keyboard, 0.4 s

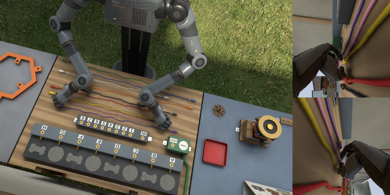R -416 1227 466, -74 65 17, -38 -20 -91, 1, tips 17 34 107, 25 58 110, 6 45 63, -14 43 56. L 238 1224 337, 74 67 -6, -11 21 97, 11, tips 17 -27 107, 26 -66 109, 6 -44 75, -13 -41 67. Base. Camera 1236, 8 92 37, 100 -9 0

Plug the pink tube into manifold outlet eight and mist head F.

R> x1 L> f3 x1
